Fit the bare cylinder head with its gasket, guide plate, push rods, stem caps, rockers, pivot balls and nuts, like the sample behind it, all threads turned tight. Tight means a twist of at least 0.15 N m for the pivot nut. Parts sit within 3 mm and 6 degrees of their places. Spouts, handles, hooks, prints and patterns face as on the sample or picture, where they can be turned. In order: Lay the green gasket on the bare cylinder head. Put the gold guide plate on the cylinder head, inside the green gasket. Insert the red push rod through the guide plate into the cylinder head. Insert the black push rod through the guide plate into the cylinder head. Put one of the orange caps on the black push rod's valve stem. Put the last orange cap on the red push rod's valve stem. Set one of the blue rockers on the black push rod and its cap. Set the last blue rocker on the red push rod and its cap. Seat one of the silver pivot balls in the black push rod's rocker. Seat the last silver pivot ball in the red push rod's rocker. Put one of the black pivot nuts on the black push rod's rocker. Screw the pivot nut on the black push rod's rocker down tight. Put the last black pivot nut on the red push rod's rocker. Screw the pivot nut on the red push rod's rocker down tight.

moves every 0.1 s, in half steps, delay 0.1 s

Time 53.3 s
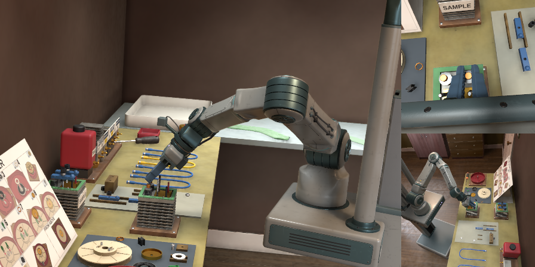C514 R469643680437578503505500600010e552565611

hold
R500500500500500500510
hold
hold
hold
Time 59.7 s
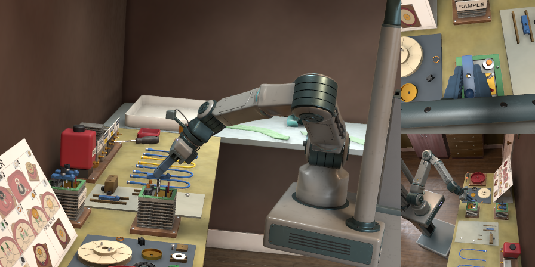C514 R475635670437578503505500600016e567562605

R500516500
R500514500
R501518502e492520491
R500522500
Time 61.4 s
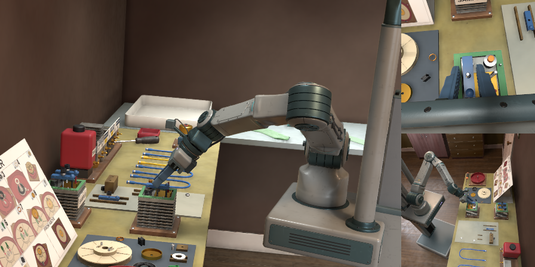C514 R475640670437577504505500600025e565564605

R493444507500472488500
R486462518500466486500
R477484531501464483500
R471504540504464483500
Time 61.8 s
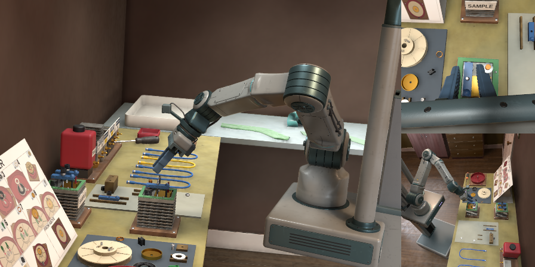C514 R473631672444583492485500599025e558554615

R467514545503466486504e411500558
R463522547503464486500e410512559
R461526548505464485519
R461530550507464484500
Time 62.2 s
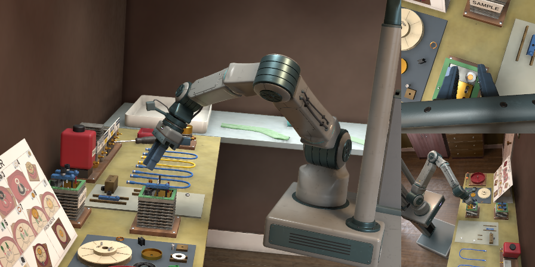C514 R466634681457588482460500592043e540556627

R463528549508464486517
R463528549509466487500
R463528549509466487515e434542553
R460530549509464487500e436548552
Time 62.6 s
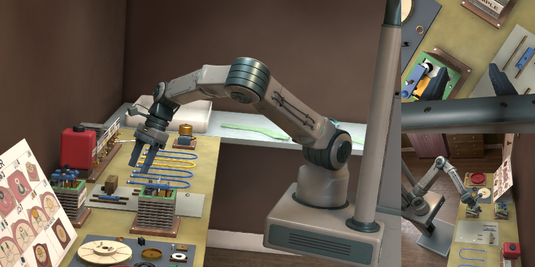C514 R458640691471593478439500579077e525562639

R460530549510464489500
R461528550511464491500
R463528549514466492500
R463528549514466492500
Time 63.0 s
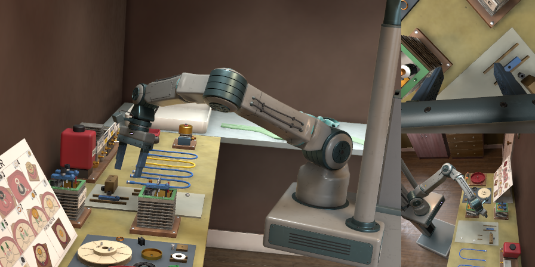C514 R450646701485597480420500561078e514571650

R463532547512464493500
R463534547513464494500e465552546
R465540543513464494500
R470546538516466495500
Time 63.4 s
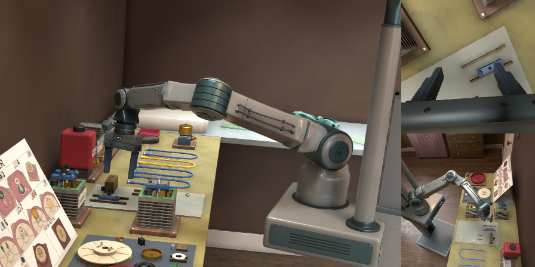C514 R442653711494599487408500539078e507581660

R475554535515466498500
R478560528515466498500
R483558522512470497500
R490544514509478499500
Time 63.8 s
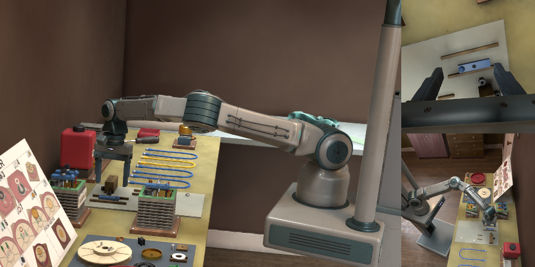C514 R437664717500600497401500515078e503591665

R495526508506488501500e496522498
hold
hold
hold
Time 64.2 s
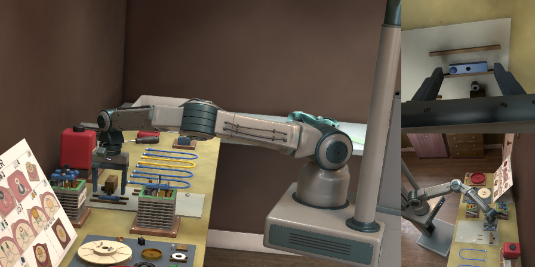C514 R436669719500600500400500507078e503594665

hold
R500504500
R500510500
R500520500
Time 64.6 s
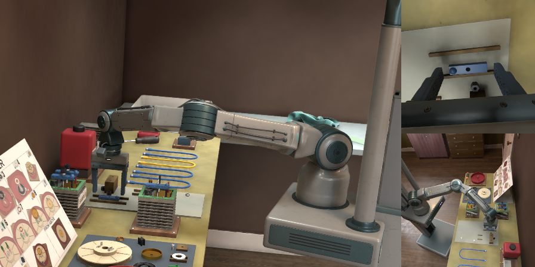C514 R436670719500600500400500508078e503594665

R499524498
R500520500
R500514500
hold
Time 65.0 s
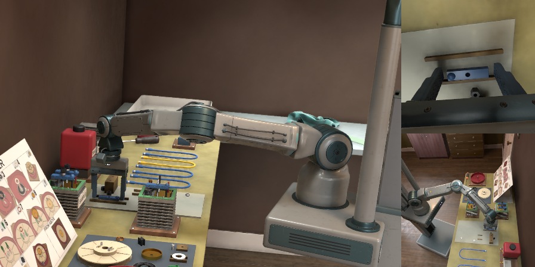C514 R436674718500600500400500508078e503596665

hold
hold
R500500500500498500482
hold
R500500500500500500500
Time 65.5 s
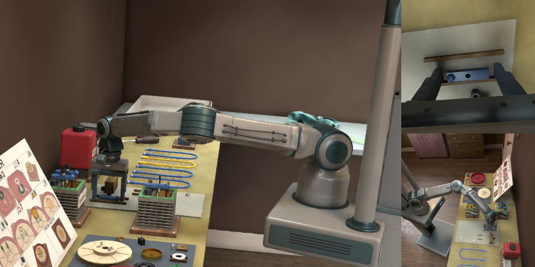C514 R436674718500600500400500507065e503596665

hold
hold
R500500500500500500494
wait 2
R500490500
R503476498
R514458489
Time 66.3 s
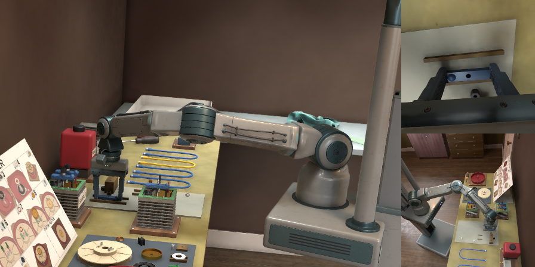C514 R436673718500600500400500507065e503595665

R526446474e517464456
R542438457
R553436445500498500500
R560434441
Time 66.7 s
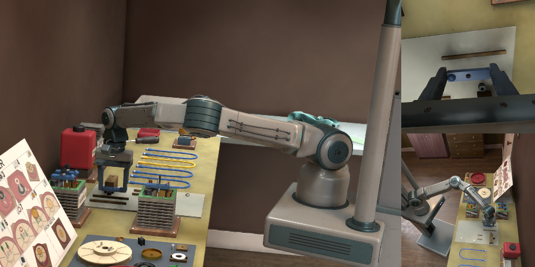C514 R441664714499600500400499507065e506588657

R563436442e550444426
R562436440e554448428
R563436439e559448432
R563436439502498499500e562448437
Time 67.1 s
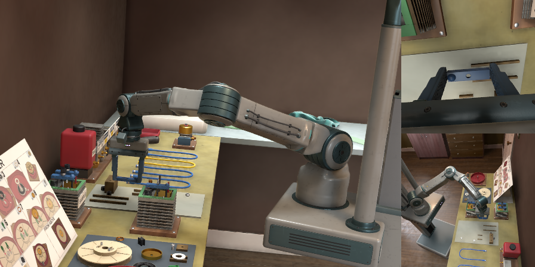C514 R455649700499600500400499506065e519573638

R563438439e566452440
R562440437e571452444
R565446438e573458447
R561464443500498500500e568470450
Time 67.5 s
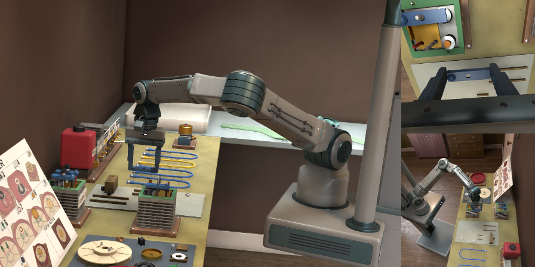C514 R466638689499600501400499505065e530566629

R553486448
R534508464
R518518484
R505514497
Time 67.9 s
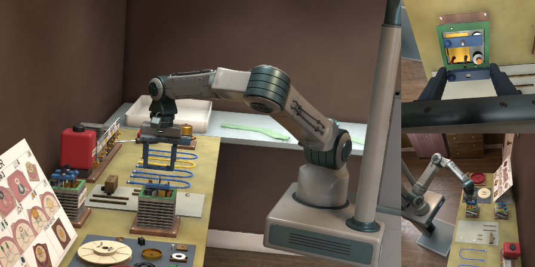C514 R477635678498600501400498505065e542561620

hold
hold
R498508501
R498516501
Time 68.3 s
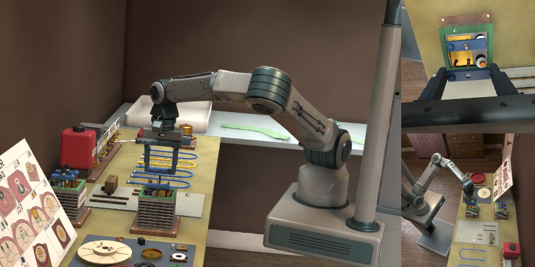C514 R477637678499600500400499505065e542562620

R500518500
R500516500
R500518500498500501500
R500522500
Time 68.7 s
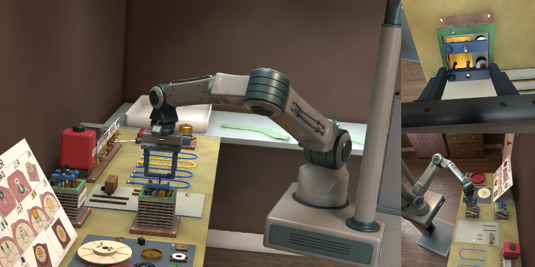C514 R477640678499600500400499504065e541563620

R500520500
R500516500e494514494
R500510500
hold
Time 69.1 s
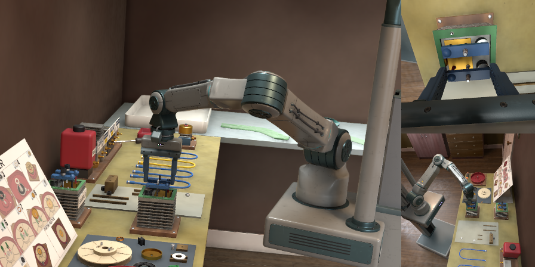C514 R477644678498600500400498505065e540565619

hold
hold
R500500500500500500510
R500500500500500500509
hold
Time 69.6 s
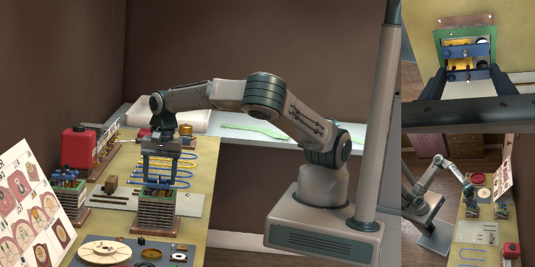C514 R477644678499600500400499505075e540565619

hold
R501494502
R501482502
R499464503498504501500
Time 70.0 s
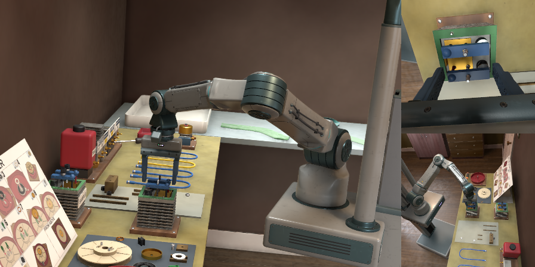C514 R477642678499600500400499505074e540564619

R499450506494514501500
R497458518488524500500
R495484536484532501500
R491510553483536503500e457500544
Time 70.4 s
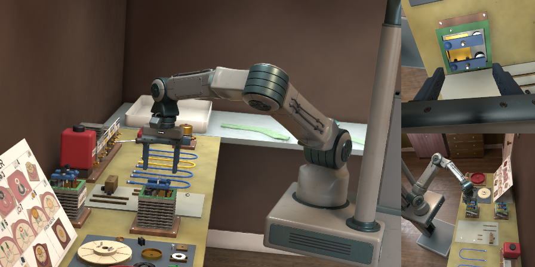C514 R477635682497600493402499519074e538560625

R492524562484536505500e453508546
R493528564484536505494e452508551
R492530566484536505500e454504555
R492532566484536508486e454508555
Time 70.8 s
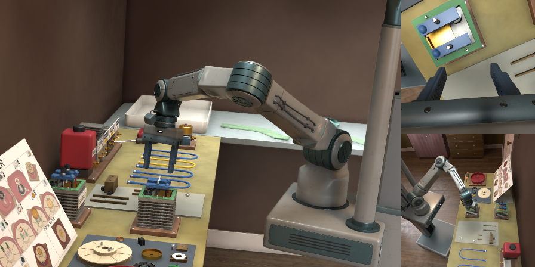C514 R475640695491598483410499544068e529561635

R492532566485536510500
R492532566488536510487
R492532566488536510500
R491532565489536512486e466514555
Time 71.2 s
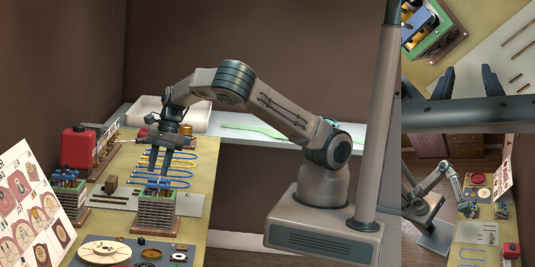C514 R473647708479595477424499565041e520563647

R491532565489536512500e467516553
R491532565490536514500e470518554
R492532566490536514500e473516555
R492530566491538515500e475518554
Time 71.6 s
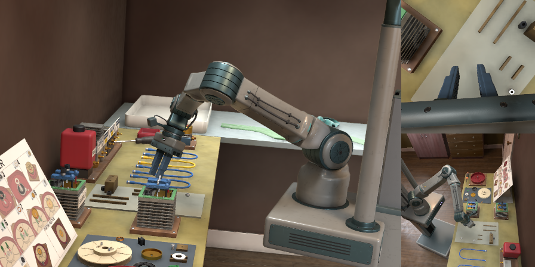C514 R471653720467591476441499581027e515565655

R492530566491538515500e477518550
R493532564493536516500
R491532565493536516500
R491532565496536517500
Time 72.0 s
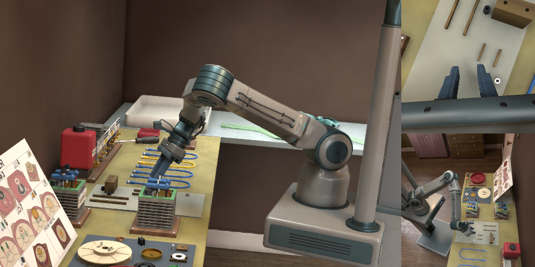C514 R469660735450585482467500594027e510570669

R493536564496536517500e482528539
R494534551497532514500e484530531
R495530534497524511500e488524519
R496520517500514507500
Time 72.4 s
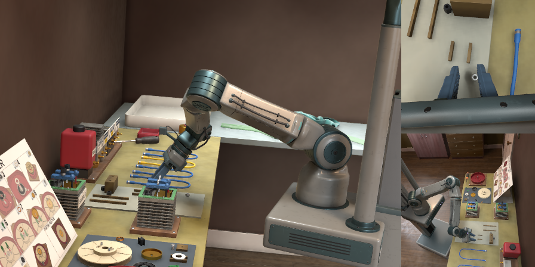C514 R468667746439579492489501599027e506575676

R500510507
hold
hold
hold
R500504500
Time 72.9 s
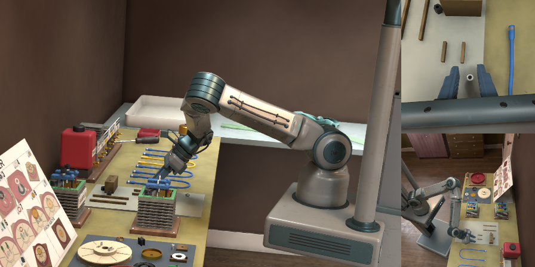C514 R468668747437578494491500600027e506576676

R501508502
R501516502
R501520502
R501520502
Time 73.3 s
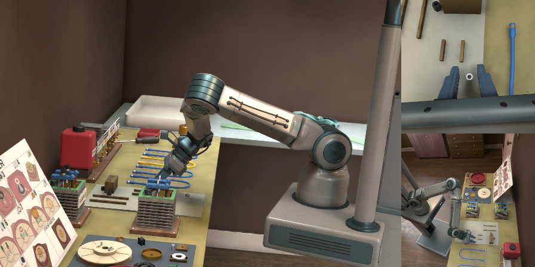C514 R468671747437578494491500600027e505578677

R500514500
R500506500
hold
hold
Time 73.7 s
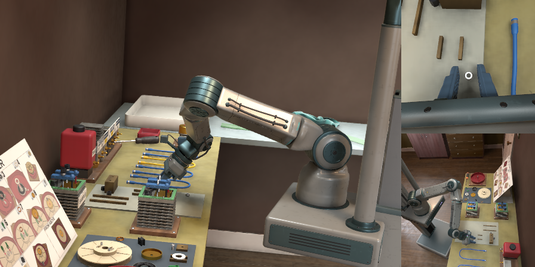C514 R468673747437578494491500600027e505579678

R500500500500500500482
hold
hold
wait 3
R502488499
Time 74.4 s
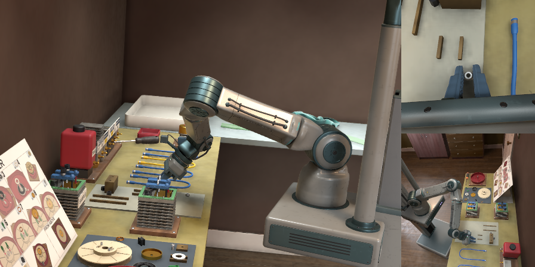C514 R468673747437578494491500600014e505579677

R500474493e505486482
R501460468500502500500
R505454440500504500500
R508444419500504500500e539440419
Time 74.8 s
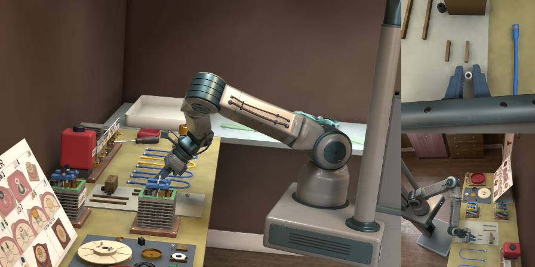C514 R468667743437578495492500600014e506576674

R511440408500504500500e551436409
R508440403500504500500e562434407
R508440403500504500500e571434410
R508440403500504500500e581436414
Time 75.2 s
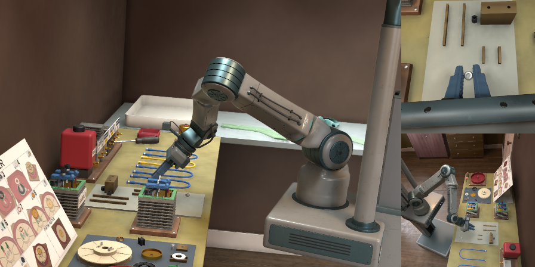C514 R470654722437578497495500600014e520560652

R509440405500504500500e589438420
R509438405500504500500e598440427
R509438405500506500500e607442433
R508440403e612446442
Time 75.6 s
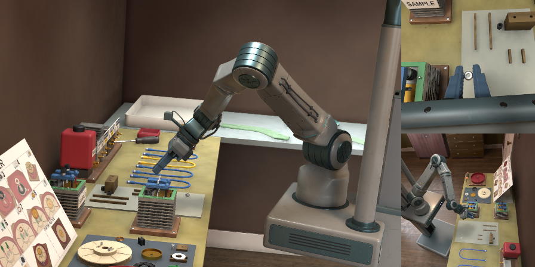C514 R472641702437578499499500600014e540547636

R508442403500504500500e614452452
R508446400500504500500e614460459
R508458400500506500500e607472464
R507486406500506500500e580494462
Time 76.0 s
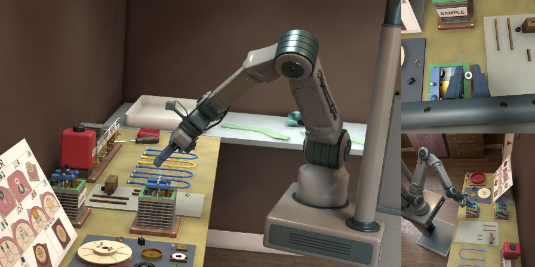C514 R474631682437578501503500600014e563539627

R507514420500506500500
R503528448
R501528476
R501518494
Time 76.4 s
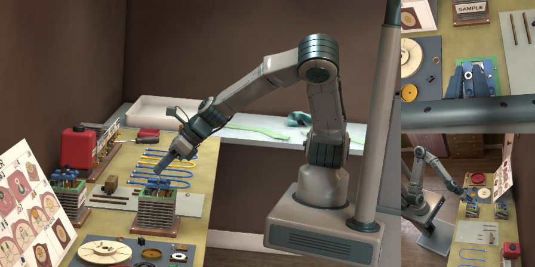C514 R475634670437578503505500600014e570541622

R500508500
hold
hold
R500504500
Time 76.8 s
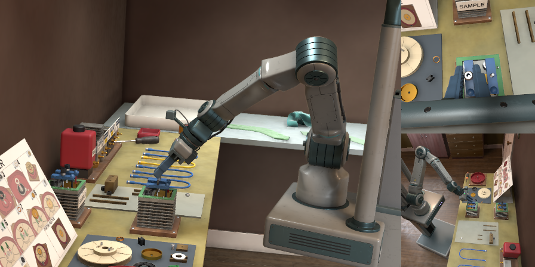C514 R475635670437578503505500600014e569542620

R500508500
R500510500
R500512500
R501514502
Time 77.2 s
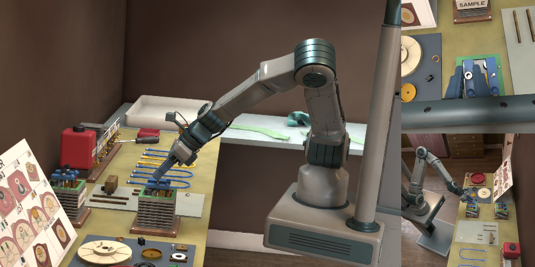C514 R475637670437578503505500600014e567544619

R500518500
R500516500
R500512500
hold
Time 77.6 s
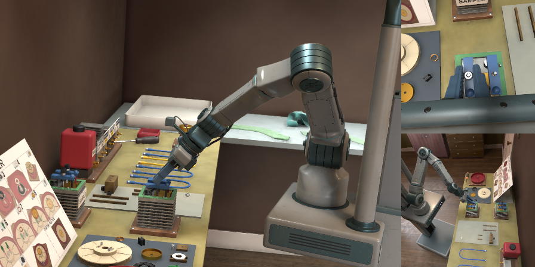C514 R475640670437578503505500600014e565547618

hold
hold
hold
R500500500500500500510
R500500500500500500509
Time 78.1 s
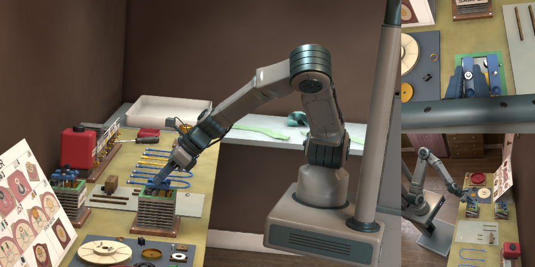C514 R475641670437578503505500600017e565547618

hold
hold
R500494500
R501484502
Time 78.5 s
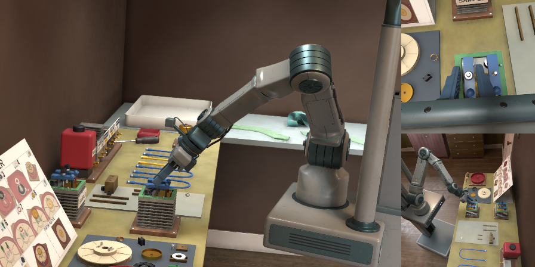C514 R475640670437578503505500600023e565546618

R501464502500502500500e524474516
R501442502500504500500
R506446520500506500500
R516476559500508500500
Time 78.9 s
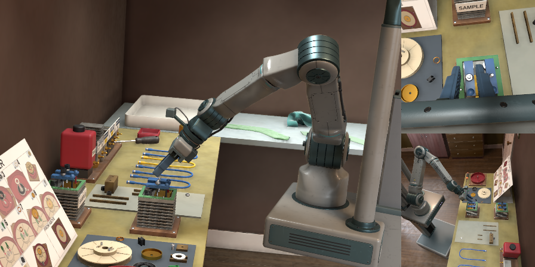C514 R476631671437578504507500600023e571539623

R524512587501510497504
R526534595501508497500e437514513
R528544593499508498500e423528508
R527548592499508498500e414534514
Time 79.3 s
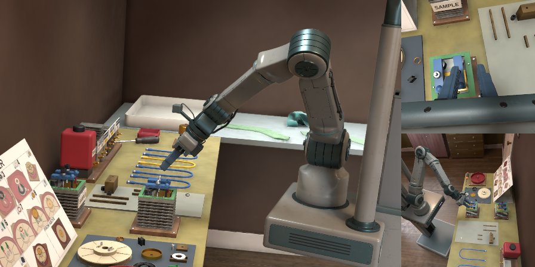C514 R481636689439579508513500599027e561540627

R526548590499508498500e411536523
R526548590501508497500e408540530
R526548590501508497500e405544541
R527550592499508498500e404546551
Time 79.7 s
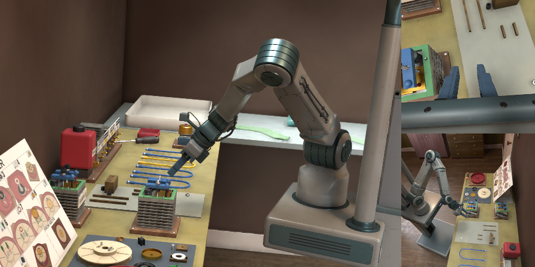C514 R486646708440579512519500598027e542548633

R527550592499508498500e406548561
R527548592499508498500e412550567
R526548590500508500500e416552574
R526550590500508500500e422556579
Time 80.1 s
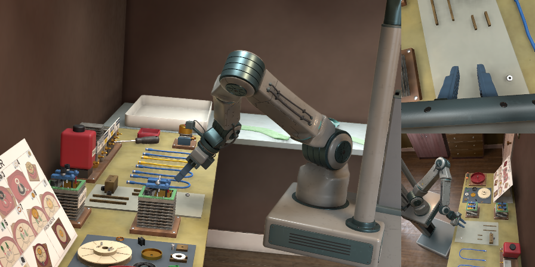C514 R491656727442580514525500597027e523559646

R523550582501508497500e435556576
R521546572501506497500e447552571
R517540553499504498500e460544556
R511530533500504500500e476532536
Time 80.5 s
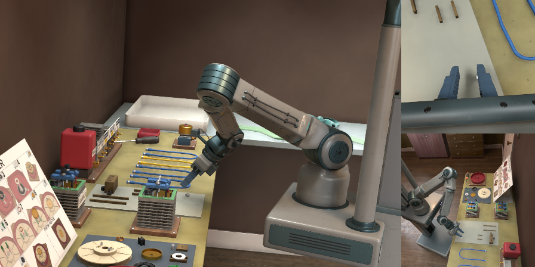C514 R495665741443580517528500596027e513567658

R504518514e488518515
R502506503
hold
hold
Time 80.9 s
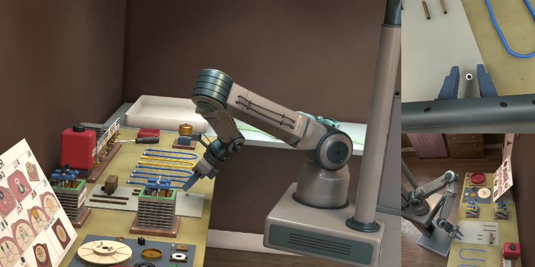C514 R496668744443581518530500596027e510572663

hold
R500504500
R500510500
R500518500
R500522500
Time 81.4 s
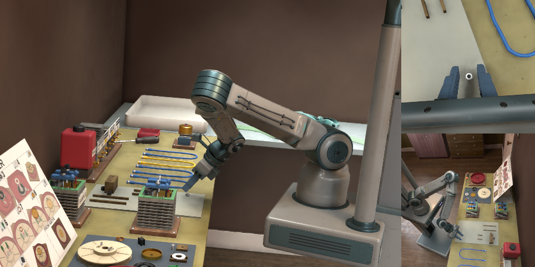C514 R496669743443581518530500596027e509573664

R500522500
R500516500
R500506500
hold
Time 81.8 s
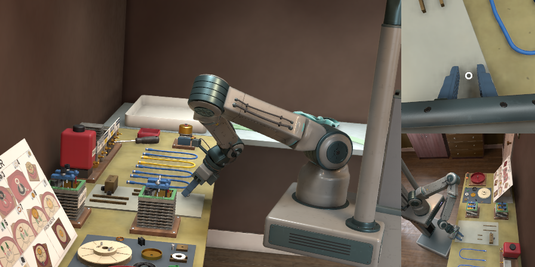C514 R496673744443580518530500596027e508576664

R500500500499500498483
R500500500
hold
hold
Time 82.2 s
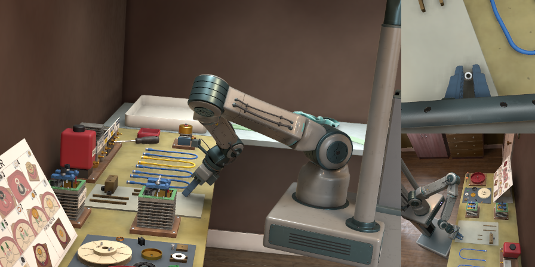C514 R496673743444581517530500596014e508576664

hold
R500500500500500500496
R500500500500500500505
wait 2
R500488500
R499476494e510482486
R492462472500498500500e523468465
R482456445500494500500e537454442
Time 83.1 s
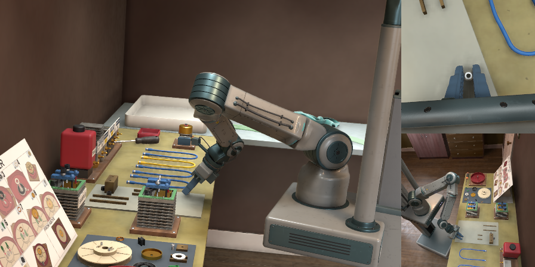C514 R496670743444581517529500596014e510572661

R475446426501492502500e555440426
R472444414500490500500e568436420
R471442409500490500500e578434421
R470440410500490500500e585434428
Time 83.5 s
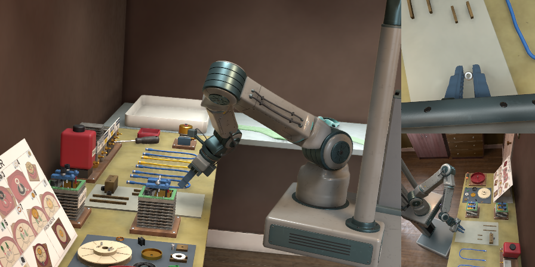C514 R491661729443581515525500597014e519563649

R470442410500490500500e590438437
R470442410500490500500e595440445
R470442410500490500500e597444456
R470442410500490500500e596448466
